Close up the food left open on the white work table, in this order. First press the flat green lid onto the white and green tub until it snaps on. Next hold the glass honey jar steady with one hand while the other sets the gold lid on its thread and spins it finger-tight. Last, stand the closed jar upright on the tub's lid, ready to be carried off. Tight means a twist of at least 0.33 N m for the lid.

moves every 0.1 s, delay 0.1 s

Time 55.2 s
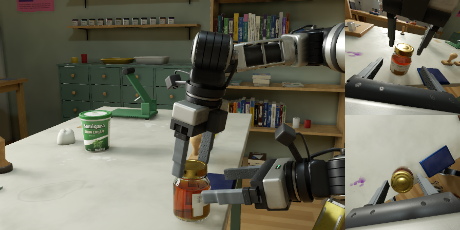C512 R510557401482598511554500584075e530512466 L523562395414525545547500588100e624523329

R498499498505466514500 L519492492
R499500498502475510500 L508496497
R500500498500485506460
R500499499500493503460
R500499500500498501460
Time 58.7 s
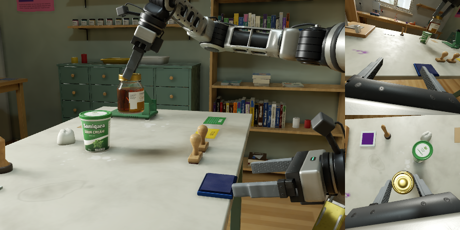C512 R472522476456590500501500600058e536497529 L533558390415525546547500588100e633519324

R492498517
R497498507
hold
hold
hold
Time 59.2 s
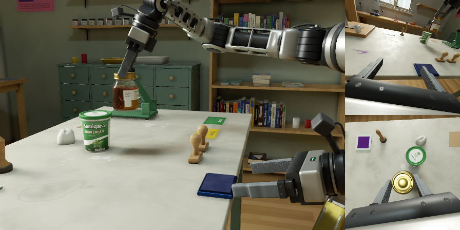C512 R469522482456590500501500600058e538498533 L533558390415525546547500588100e633519324

R501498500
hold
R498499502
R493499506
R484500512
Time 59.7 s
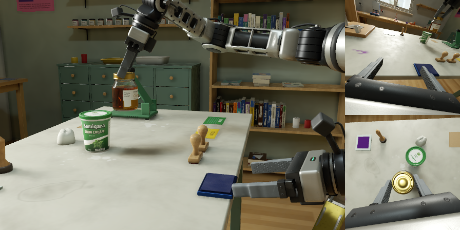C512 R468523483456590500501500600058e538498533 L533558390415525546547500588100e633519324

R474500519
R468500523
R465500526
R466500525
R470500522
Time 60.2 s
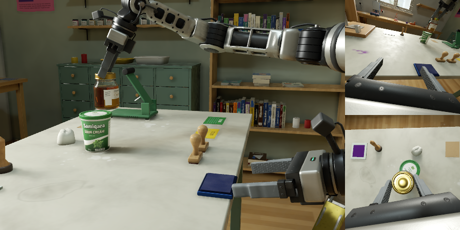C512 R452524495457590500501500600058e536498529 L533558390415525546547500588100e633519324

R479501515
R489503508
R495505503
R499507501
R501506500
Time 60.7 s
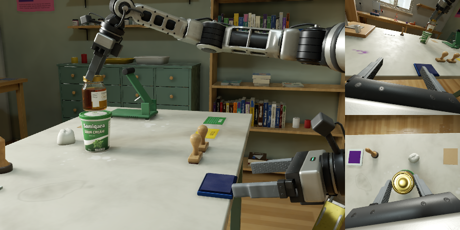C512 R443526501456590500501500600058e533497523 L533558390415525546547500588100e633519324

R501504500
R501502500
hold
hold
R500500499500500500532
